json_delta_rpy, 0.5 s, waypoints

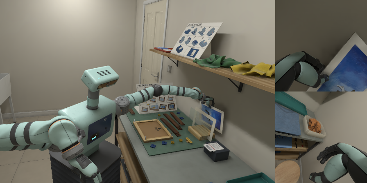R 408 -356 1154, 0 0 -100, 100 3 0, 33, tips 13 17 105, 20 62 105, 6 62 105. L 554 775 1083, 26 33 -91, -57 -70 -42, 0, tips 14 -32 104, 20 -44 105, 6 -43 105. Base. Camera 756 -665 1635, -50 80 -33, 84 54 5

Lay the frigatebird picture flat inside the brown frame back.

{"right": {"position": {"x": -0.1, "y": -0.5, "z": -0.1}, "grip": 0.40, "thumb": {"thumb_x": -0.1, "thumb_y": 0.4, "thumb_z": -0.8}, "middle": {"middle_x": -0.1, "middle_y": -0.5, "middle_z": -0.1}}, "left": {"position": {"x": -8.2, "y": -10.4, "z": 153.9}, "rotation": {"roll": 3.0, "pitch": -2.7, "yaw": -0.1}, "thumb": {"thumb_x": 1.1, "thumb_y": -14.3, "thumb_z": -6.2}, "index": {"index_x": -2.3, "index_y": 6.2, "index_z": -2.0}, "middle": {"middle_x": -1.9, "middle_y": 6.3, "middle_z": -3.7}}, "base": {"forward": -0.1, "left": 0.1, "turn_left": 0.0}}
